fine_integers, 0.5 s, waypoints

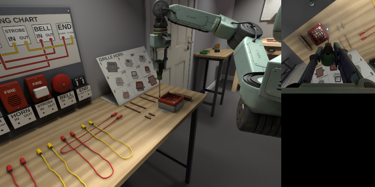R 669 -28 235, 0 1 -100, 34 94 1, 31. Base. Camera 131 483 449, 73 -52 -44, -60 -80 -6
66916,-2780,23473,-5401,-30922,-200,3090,0,0,0

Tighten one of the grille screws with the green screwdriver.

66775,-2468,23066,-21747,-22583,57,2185,-1,-2,0
